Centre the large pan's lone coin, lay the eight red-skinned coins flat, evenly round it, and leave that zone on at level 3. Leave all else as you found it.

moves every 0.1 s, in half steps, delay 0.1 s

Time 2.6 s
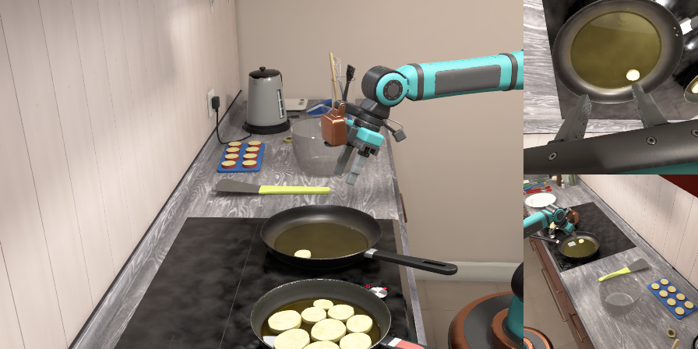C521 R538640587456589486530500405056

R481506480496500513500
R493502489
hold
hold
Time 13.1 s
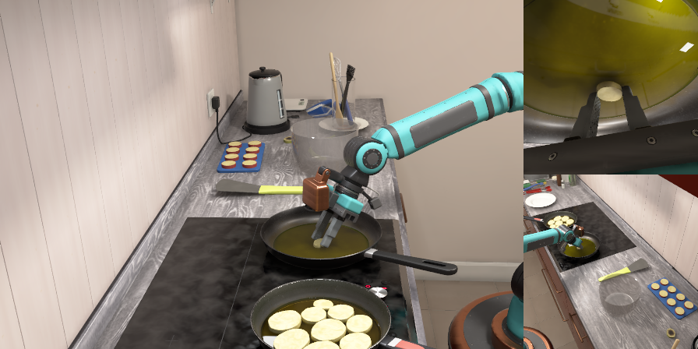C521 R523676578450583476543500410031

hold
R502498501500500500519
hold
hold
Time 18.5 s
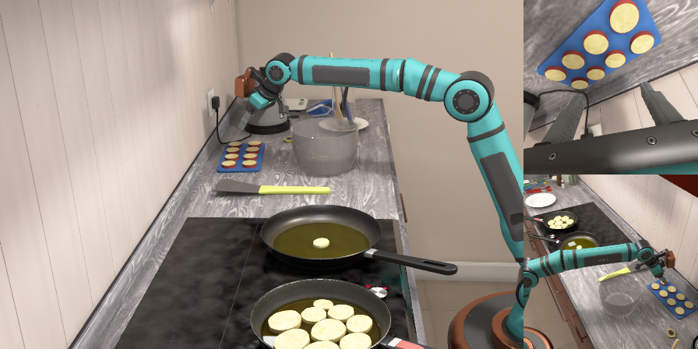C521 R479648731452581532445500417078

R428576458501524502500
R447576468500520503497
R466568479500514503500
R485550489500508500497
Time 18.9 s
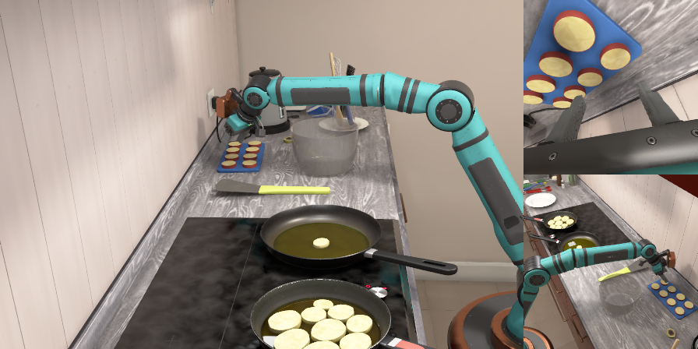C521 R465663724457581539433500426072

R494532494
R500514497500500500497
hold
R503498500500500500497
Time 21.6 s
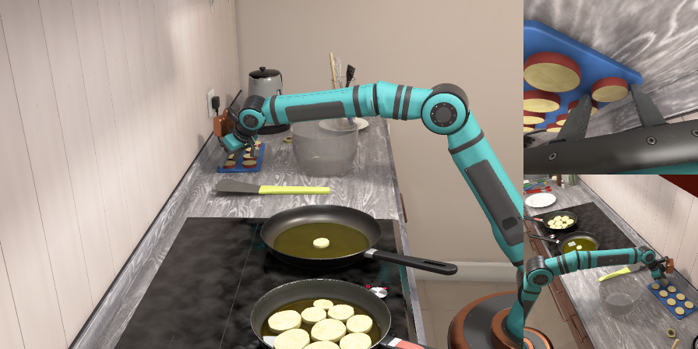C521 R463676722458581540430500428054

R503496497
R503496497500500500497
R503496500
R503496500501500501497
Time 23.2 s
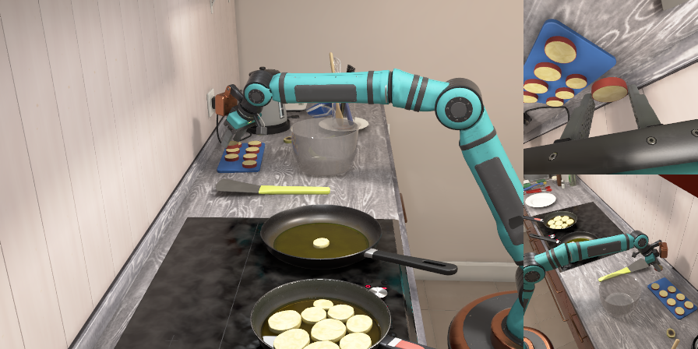C521 R467653707455581537437501422046

R537464375497476500500
R537474373497474500500
R538482372500474500500
R539488371500472500500
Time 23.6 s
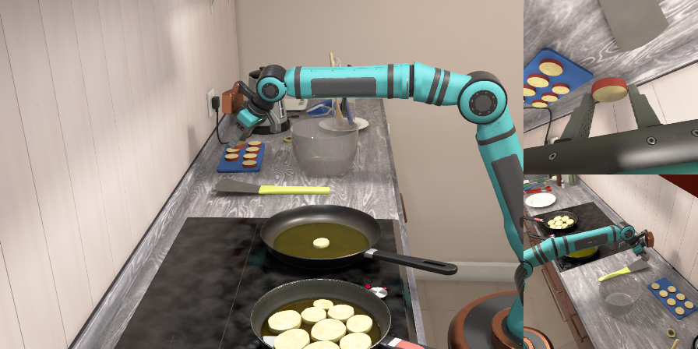C521 R473647685450582529450500413046

R541492370499470498500
R540494369499470498500
R539496369497470499500
R538498370498470501500
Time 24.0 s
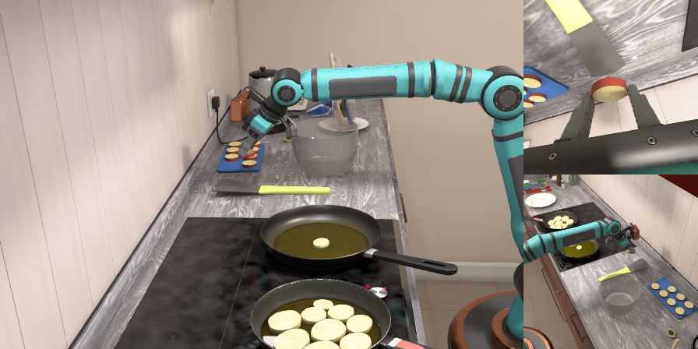C521 R480646661446582520467501406046

R540498371498470501500
R538498369499470498500
R540496368500468498500
R540498369500468498500
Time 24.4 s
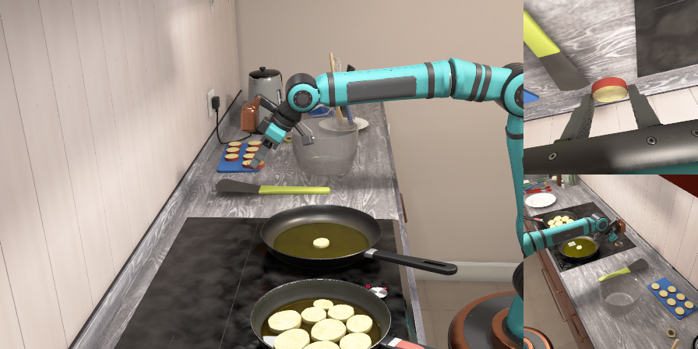C521 R487646638444582509485501401046

R540498370498470500500
R538502371498472500500
R538504369498472500500
R540510370498472498500
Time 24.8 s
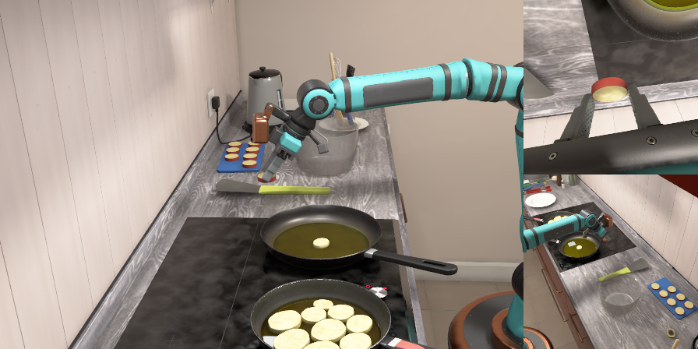C521 R494647614443582498503500400046

R539518372500474498500
R539528373500476498500
R537538378500478500500
R534552388498480500500
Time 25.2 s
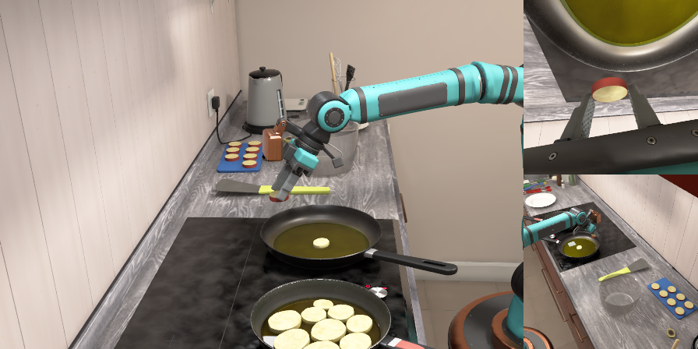C521 R501651591445583490519501402046

R529568404498482500500
R521574431498486500500
R514572456
R508554479
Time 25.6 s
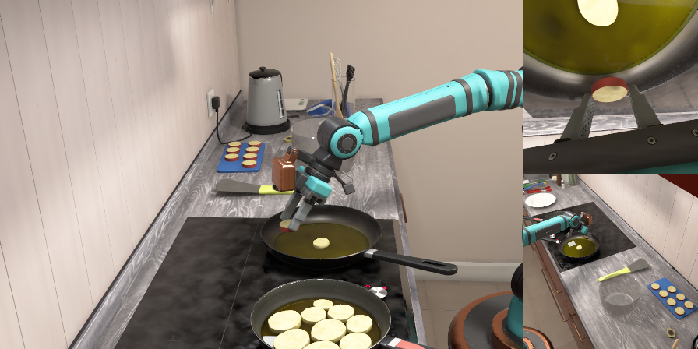C521 R505665574446583484530501404046

R505536491
R503516499
hold
hold
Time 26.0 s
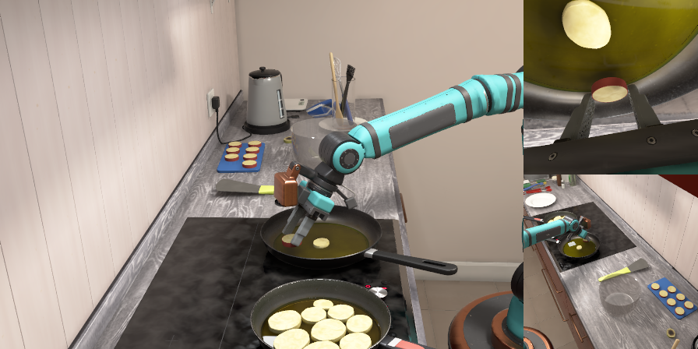C521 R506670573446583483530500405046

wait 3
R499498502
hold
hold
R502498501
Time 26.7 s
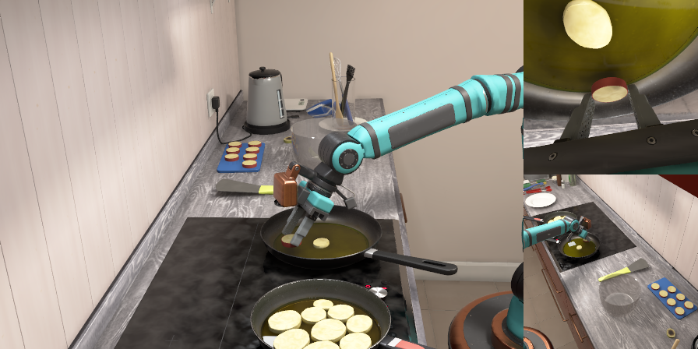C521 R505670573446583483530500405046

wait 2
R502506501
R502516501
R502526501
R504526501
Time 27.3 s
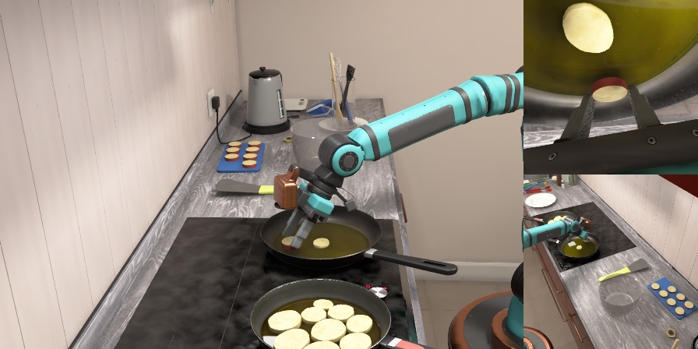C521 R505672573446583483530500405046

R504520501
R504512501
hold
hold
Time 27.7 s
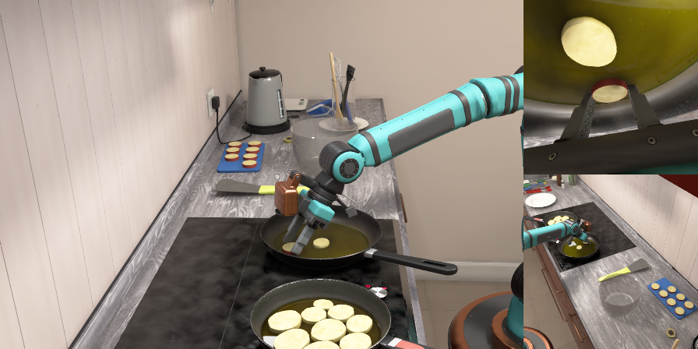C521 R506676573446583483530500405046

R500502500
hold
hold
R502502501500500500510
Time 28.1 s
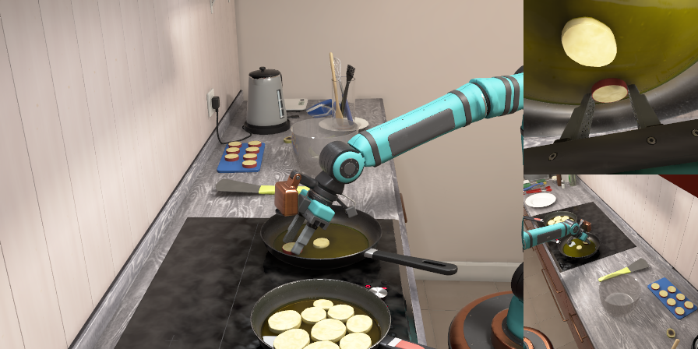C521 R506676573446583483530500405046

hold
hold
hold
hold
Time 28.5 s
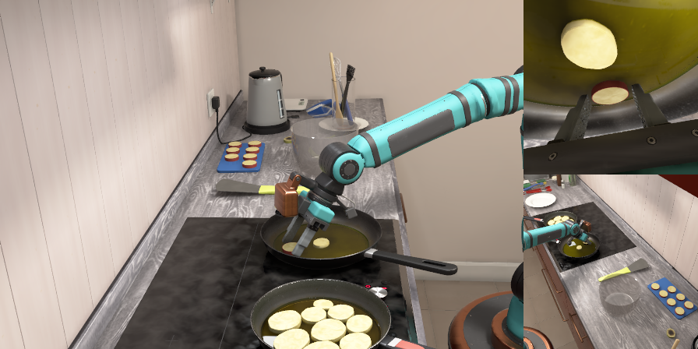C521 R506676573446583483530500405056

hold
R500484500
R501468503
R498438514500502500500
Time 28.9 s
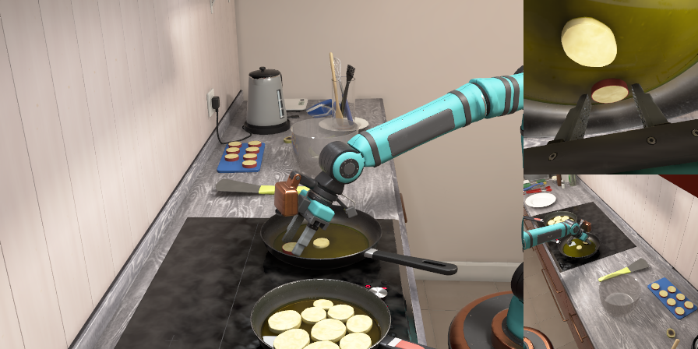C521 R506675573446583483530500405056

R495414530500504500500
R487400555500510500500
R483404576500514500500
R478418600500518500500
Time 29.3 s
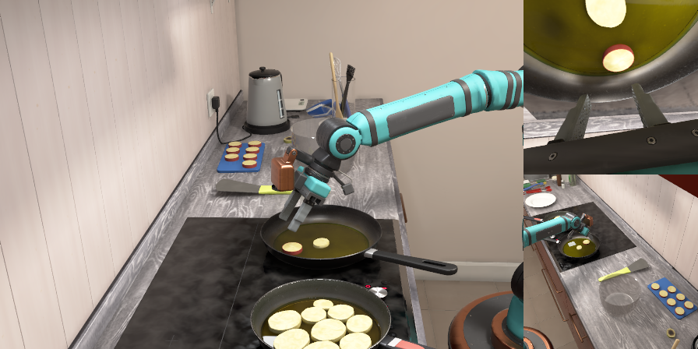C521 R504660579446583485526500403056

R473434613500520500504
R470452624500524500500
R469464628502524502500
R470476631502526502500
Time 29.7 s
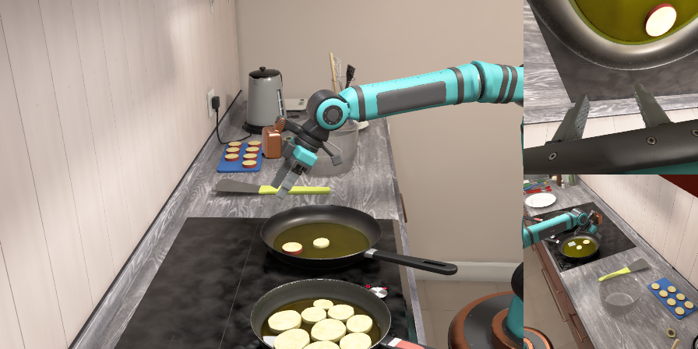C521 R499649600445583492513499401060

R469482631502528502500
R470490632502530500500
R468494633502530500500
R468498633502530502500
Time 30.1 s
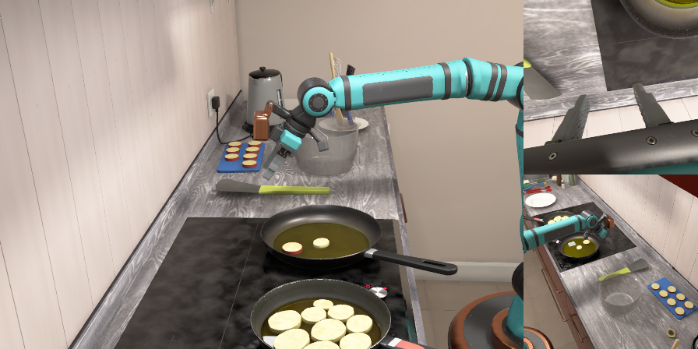C521 R492646627444583503494500400060

R468498632500530502500
R470498632500530502500
R470498634502532502500
R468498633502532502500
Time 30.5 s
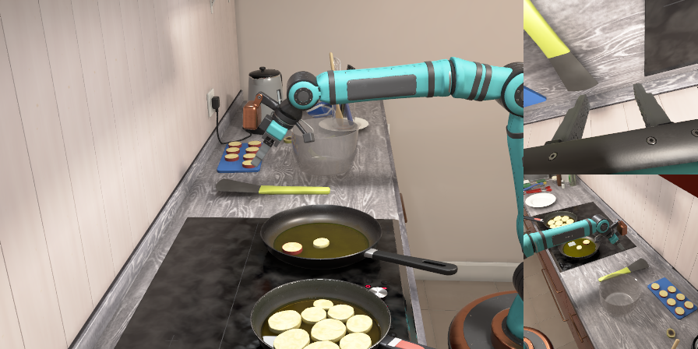C521 R487646648445582512478499403060

R470498634502532501500
R468498632503530501500
R470498632503530501500
R470498630503530501500
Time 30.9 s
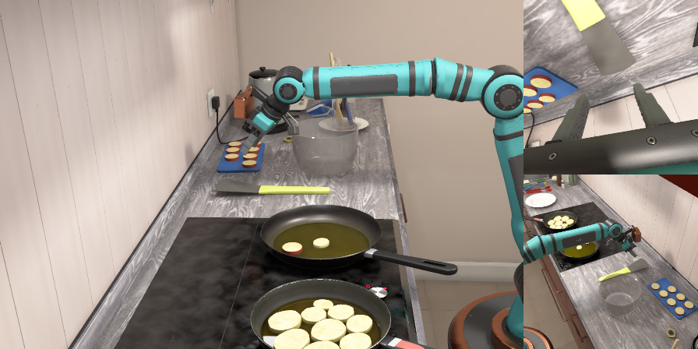C521 R480646676448582524457500410060

R469500632501530502500
R469502630501530502500
R471506631501528502500
R471510630503526501500
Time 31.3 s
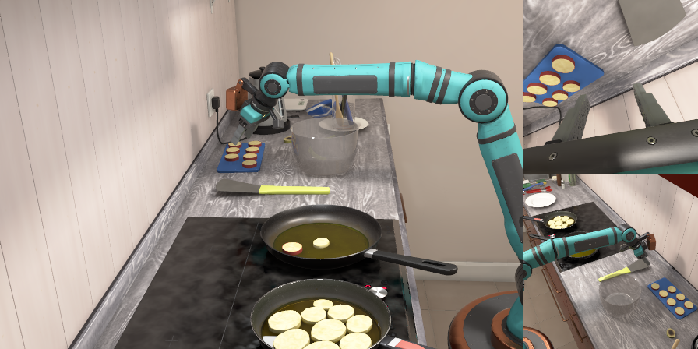C521 R474647700453582533441499419060

R471514630503526500500
R471526625503524500500
R472536621501522502500
R474552611501520501500
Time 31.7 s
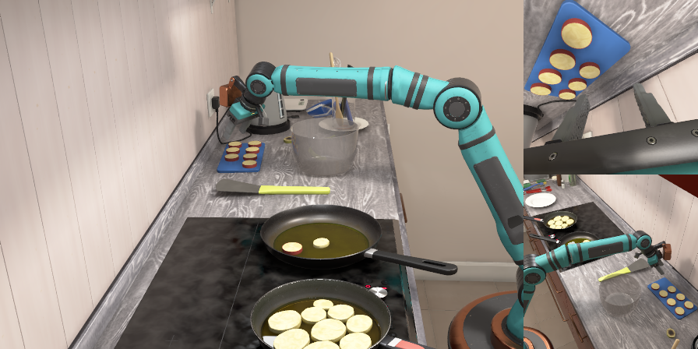C521 R468652723459582540430500429060

R478566597501518501500
R485574571503512500500
R492570544501508501500
R499552520
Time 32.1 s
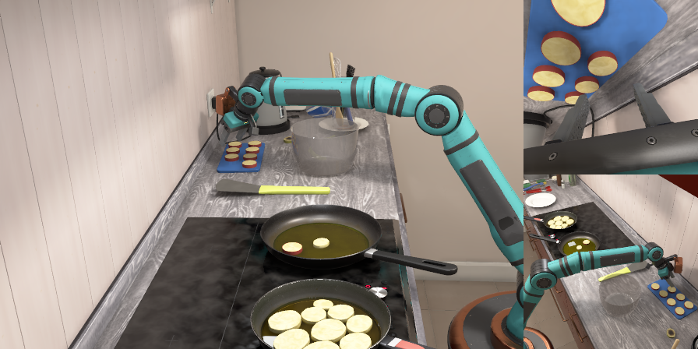C521 R465664737462581544424500435060

R502534507500502500500
R502516501
hold
hold
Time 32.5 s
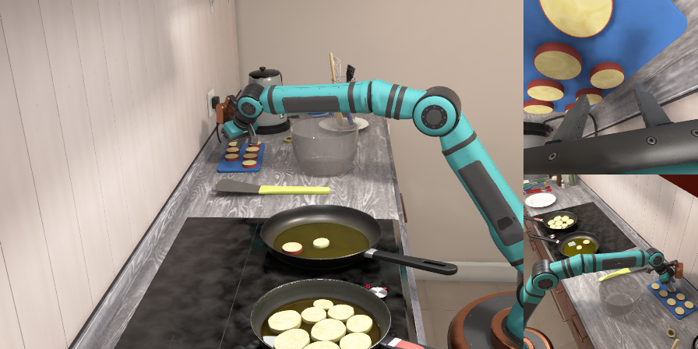C521 R465670739463581544423500436060

hold
hold
hold
R503496497
hold
hold
R504496498
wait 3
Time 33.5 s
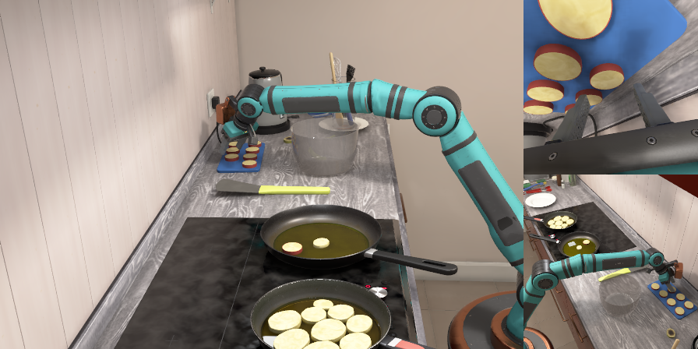C521 R465670739463581544423500436060

R503504500
R503514500
R503522500
R504524498
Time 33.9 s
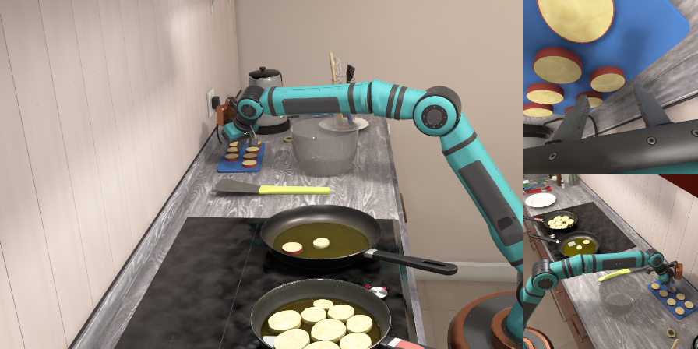C521 R465673739463581545423500436060

R504518498
R504510498
hold
hold
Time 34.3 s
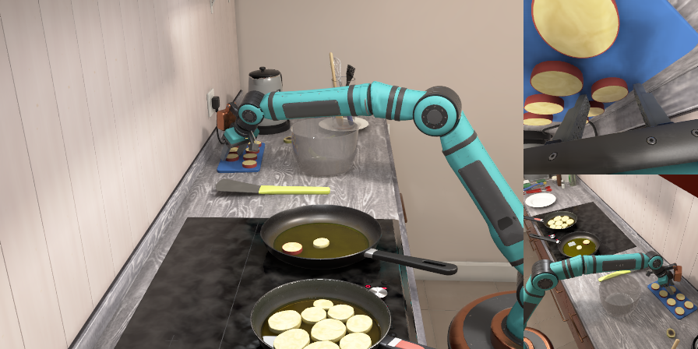C521 R465676739463581545423500436060

R501496498
R501496498500500500497
hold
R503496500500500500497
hold
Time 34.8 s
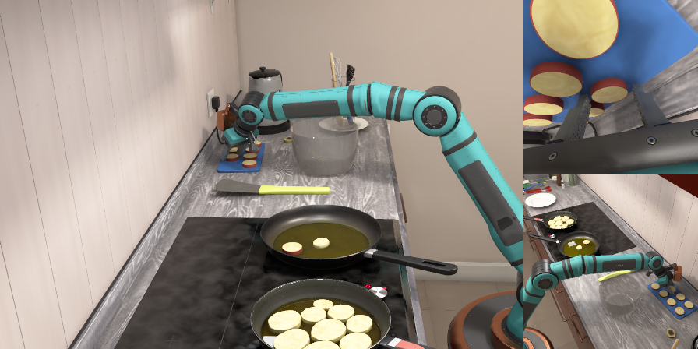C521 R465676739463582544423500436054

R503496500500500500497
hold
R501498498502500501497
hold
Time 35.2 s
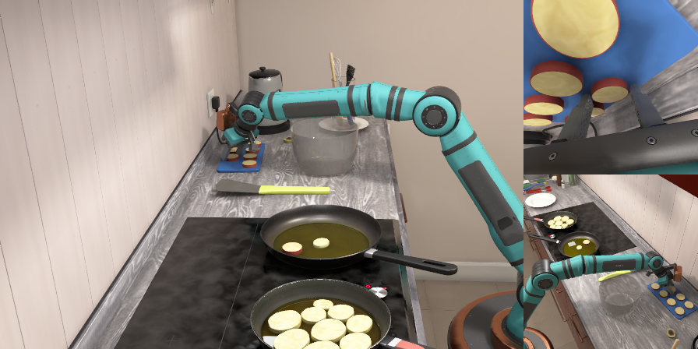C521 R465676739463582544423500436048

R503496497500500500497
hold
R503496500
hold
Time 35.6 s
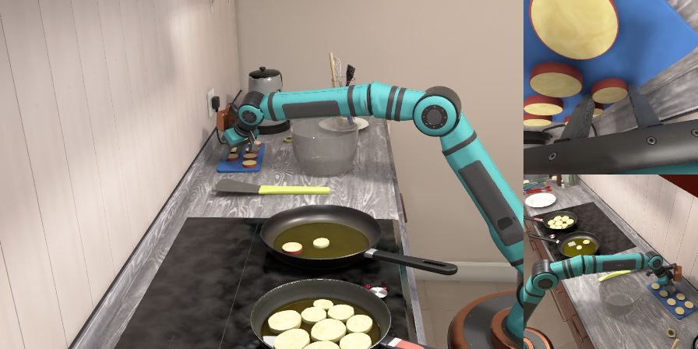C521 R465676739463582545423500436046

hold
hold
R504482498
R504464495
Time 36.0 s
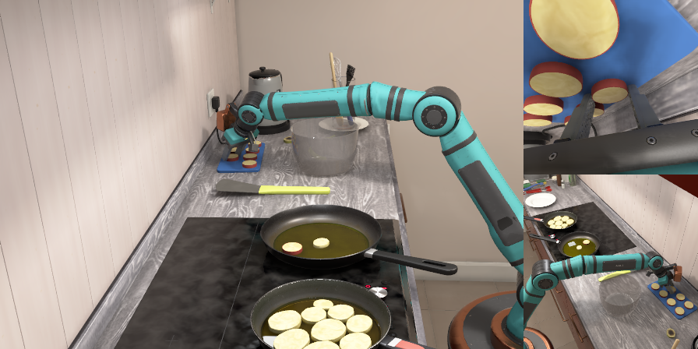C521 R465676739463582545423500436046

R510434485502498501500
R516412472500496500500
R528398448500490500500
R538402427500486500500
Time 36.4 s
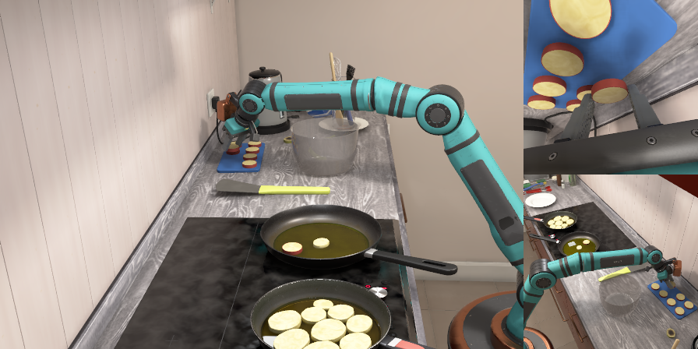C521 R466665736462581544424500435046

R546418405500480500500
R554434392500478500500
R559452386500478500500
R559464382499476501500
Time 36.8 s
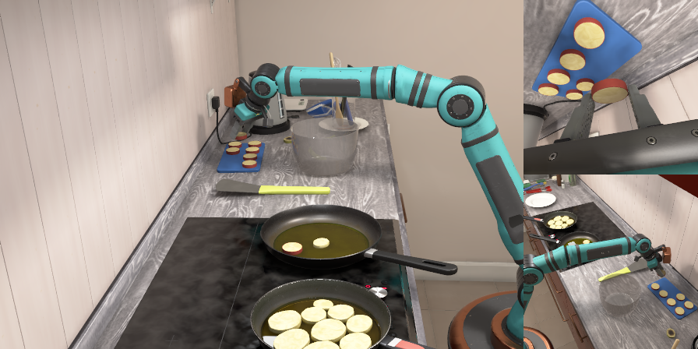C521 R475651719457581539433501426046

R560474381497474500500
R561482378499474498500
R562488376499472498500
R562494375499472498500
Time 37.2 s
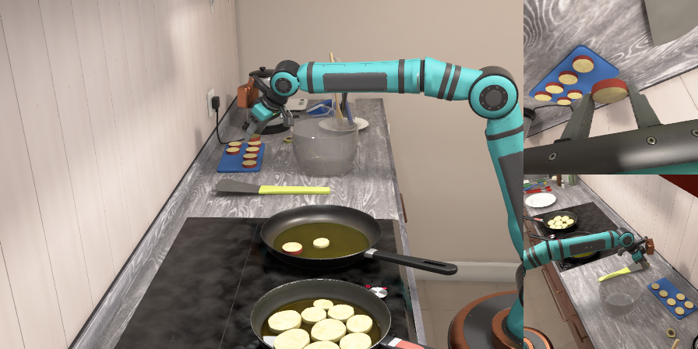C521 R485647697452582532445501416046

R562496377497470499500
R561498376497470499500
R563496377498470501500
R563496376500470500500
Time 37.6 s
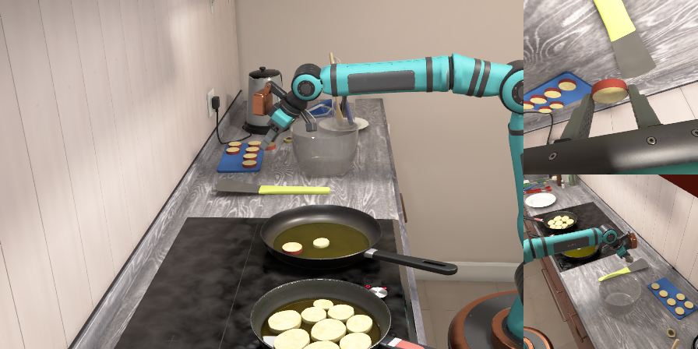C521 R496646674447582522462500408046

R563496375499468498500
R562498376499468498500
R561498375498470499500
R562498375498470500500
